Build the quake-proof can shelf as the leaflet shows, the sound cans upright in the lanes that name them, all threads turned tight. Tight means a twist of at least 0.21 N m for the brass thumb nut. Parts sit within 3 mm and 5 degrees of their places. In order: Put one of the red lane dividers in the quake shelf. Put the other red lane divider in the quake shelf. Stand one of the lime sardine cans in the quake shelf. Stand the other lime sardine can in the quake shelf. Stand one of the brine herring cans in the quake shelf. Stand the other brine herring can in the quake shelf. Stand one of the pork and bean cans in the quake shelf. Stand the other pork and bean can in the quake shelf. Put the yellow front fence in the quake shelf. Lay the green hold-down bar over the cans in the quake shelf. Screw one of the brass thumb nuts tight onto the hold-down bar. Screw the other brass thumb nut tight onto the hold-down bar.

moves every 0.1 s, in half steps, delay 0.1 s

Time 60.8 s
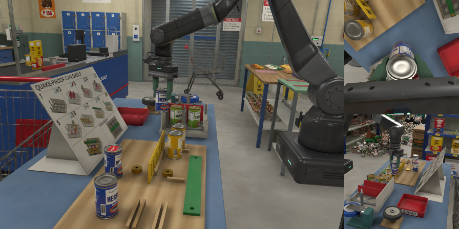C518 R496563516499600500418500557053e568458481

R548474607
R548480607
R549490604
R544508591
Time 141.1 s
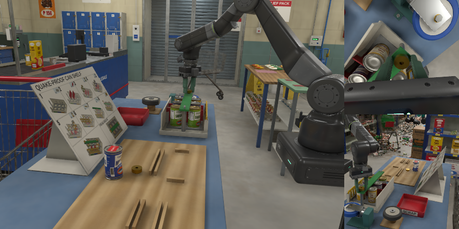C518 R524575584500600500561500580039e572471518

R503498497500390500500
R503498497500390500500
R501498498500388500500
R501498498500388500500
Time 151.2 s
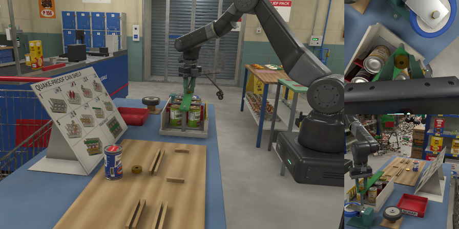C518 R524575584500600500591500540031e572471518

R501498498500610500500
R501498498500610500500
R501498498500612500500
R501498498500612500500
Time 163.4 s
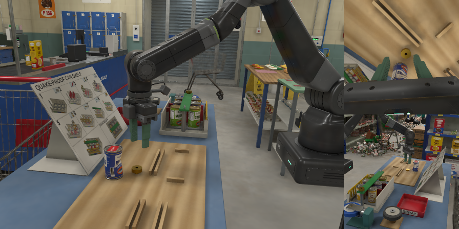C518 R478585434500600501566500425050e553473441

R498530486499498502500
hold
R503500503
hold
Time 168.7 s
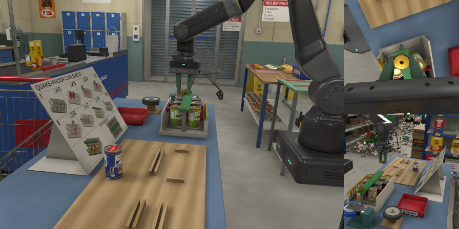C518 R514560513500600500403500523029e583449478

R509512510500482500500
R505512503
hold
hold
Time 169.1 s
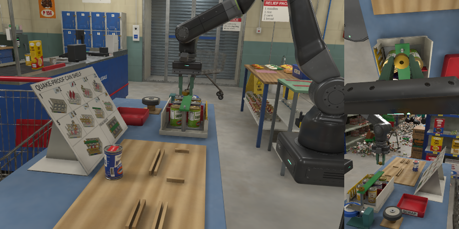C518 R516562516500600500401500510029e582450479

hold
hold
R501498498
R501498496
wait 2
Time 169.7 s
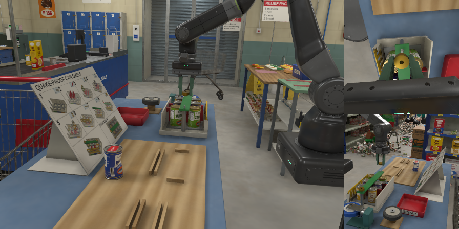C518 R516562515500600500401500510029e582450479

hold
R502514499
R502528499
R502538499
R502538499
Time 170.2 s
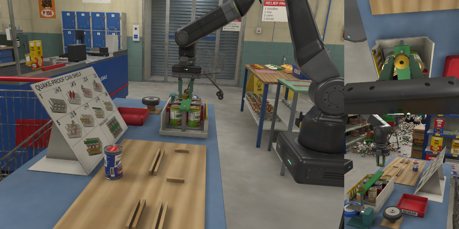C518 R516568515500600500401500510029e579451480

R502530499
R502520499
R502514499
R502512499
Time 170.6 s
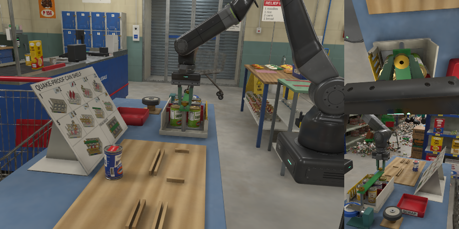C518 R516573515500600500401500510029e576453481

hold
hold
R504500499500544500500
R504500499500590500500
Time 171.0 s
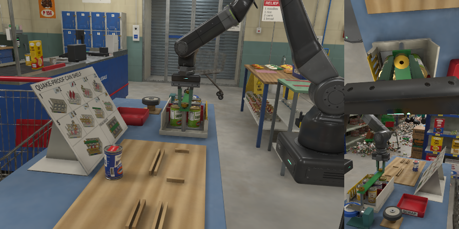C518 R516574516500600500403500523029e576454481

R503500497500606500500
R503500497500608500500
R503500497500608500500
R503500497500608500500
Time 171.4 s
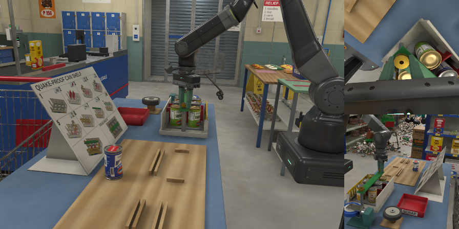C518 R516574515500600500450500587029e576453481

R501500498500608500500
R501500498500608500500
R501500498500608500500
R501500498500608500500
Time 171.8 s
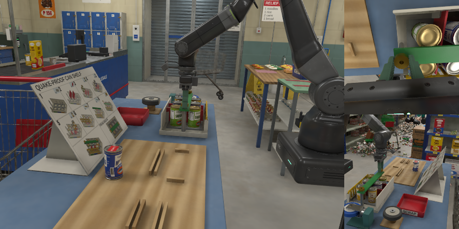C518 R516574515500600500529500596029e575454481

R501500498501608502500
R501500498501608502500
R501500498498608501500
R501500498498608501500
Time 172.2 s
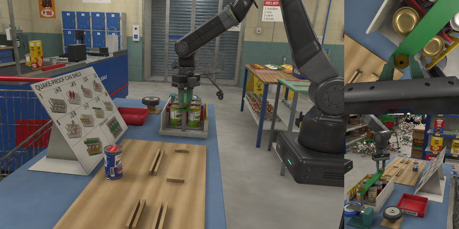C518 R516574515500600500590500544029e575454481

R502500499500608500500
R502500499501608502500
R502500499501608502500
R502500499500608500500
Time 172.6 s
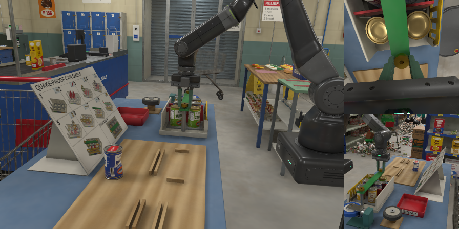C518 R515574515500600500593500464029e575454481

R502500499500608500500
R502500499501608502500
R502500499500608500500
R502500499500600500500
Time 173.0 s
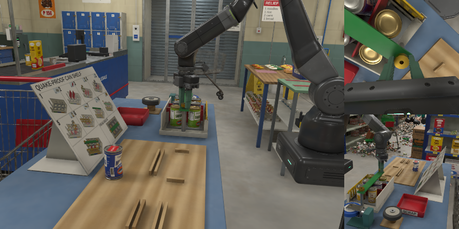C518 R515574515500600500538500407029e575454481

R502500499500562500500
R502500499500522500500
hold
hold
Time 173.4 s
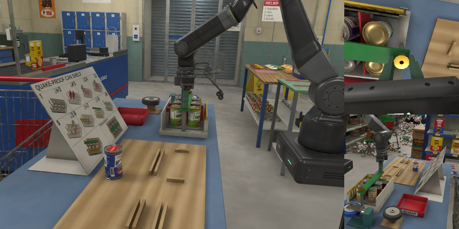C518 R515574515500600500511500401029e575454481

R502500499500500500510
hold
hold
hold
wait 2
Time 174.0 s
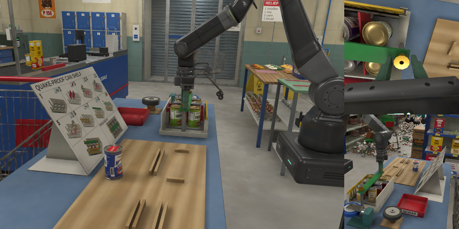C518 R515575515500600500511500401039e575454481

R504498499501492502500
R504498499500454500500
R504498499500412500500
R502500499500392500500
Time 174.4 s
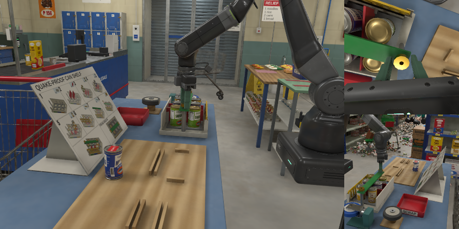C518 R516575515500600500544500410039e575454481

R502498499500388500500
R502498499500388500500
R502498499500390500500
R502500499500390500500
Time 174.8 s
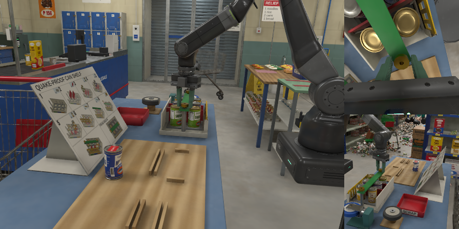C518 R516575515500600500596500473039e575454481

R501500498500388500500
R501498498500388500500
R502498499500388500500
R502498499500388500500
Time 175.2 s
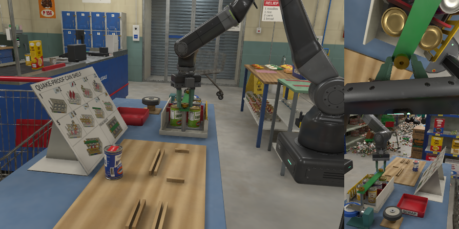C518 R516575515500600500584500554039e575454481

R502498499500390500500
R502498499501390502500
R502498499501388502500
R502498499500388500500
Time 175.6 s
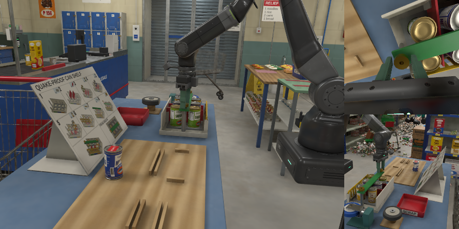C518 R516575515499600500515500599039e576454481

R502498499502388499500
R502500499502390499500
R503498497500390500500
R501498498500388500500
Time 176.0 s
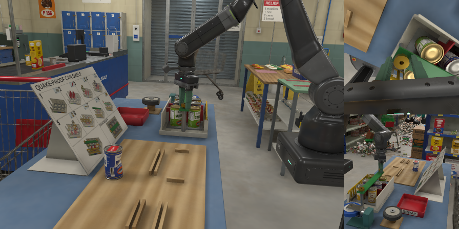C518 R516575515500600500436500577039e575454481

R502498499500388500500
R502500499500388500500
R502500499500388500500
R502498499501390502500
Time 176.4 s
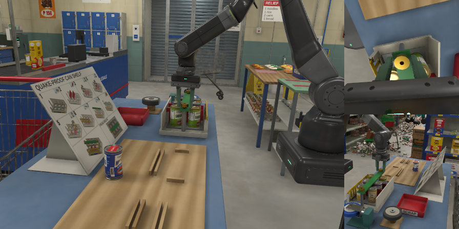C518 R516575515500600500400500503039e575454481

R502498499501390502500
R502498499500388500500
R502498499502396499461
R502498499500436500500
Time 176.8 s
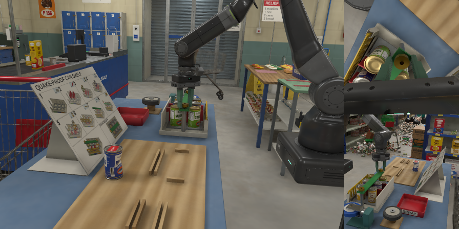C518 R516575515500600500430500429039e575454481

R501498498500478500500
hold
hold
hold
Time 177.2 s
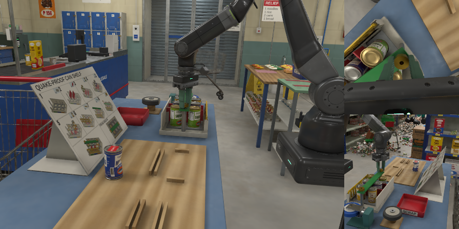C518 R516574515500600500437500422029e575454481

R502500499500508500500
R502500499500546500500
R502500499501588502500
R502500499501608502500
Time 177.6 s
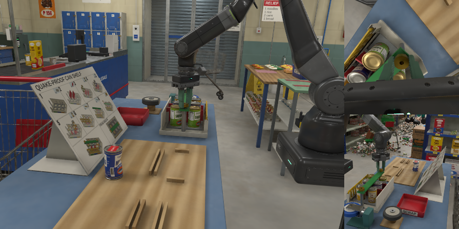C518 R516574515500600500414500448029e575454481

R502500499500612500500
R502500499500612500500
R502500499500610500500
R502500499500610500500
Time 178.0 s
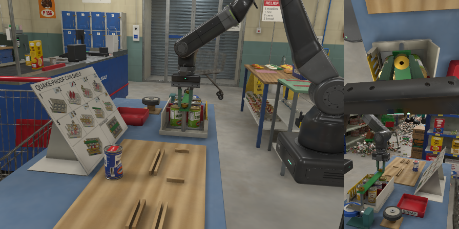C518 R516574515500600500404500529029e575454481

R502500499500612500500
R502500499500612500500
R502500499501612502500
R502500499501612502500
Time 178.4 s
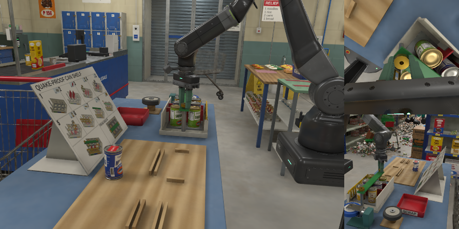C518 R515575515500600500459500591029e575454481

R504500499500612500500
R504500499500612500500
R504500499500612500500
R504500499500612500500
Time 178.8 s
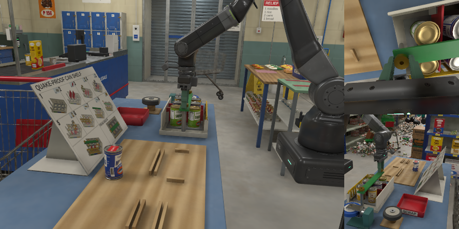C518 R515575515500600500541500591029e575454481

R504500499500610500500
R502500499500610500500
R502500499500612500500
R502500499501612502500
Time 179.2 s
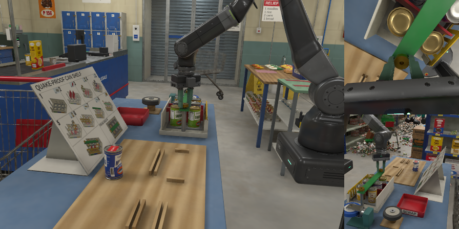C518 R516575515500600500595500530029e575454481

R502500499501612502500
R502500499500612500500
R502500499500612500500
R502500499501612502500
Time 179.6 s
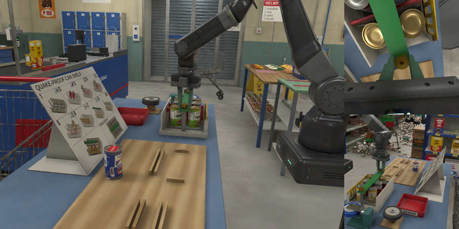C518 R516575515500600500586500448029e575454481

R502500499501612502500
R502500499500610500500
R502500499500602500500
R502500499501566502500
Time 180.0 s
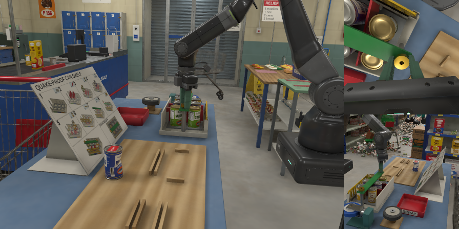C518 R516575515500600500521500402029e575454481

hold
hold
R502500499500500500500
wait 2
R502500499500500500510
hold
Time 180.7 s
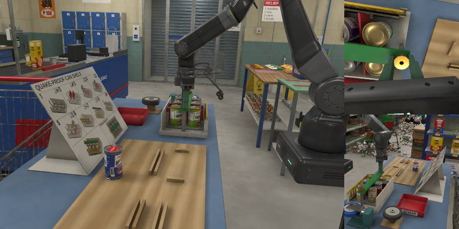C518 R516575515500600500510500401029e575454481

hold
hold
R502498499500492500500
R501496498500452500500
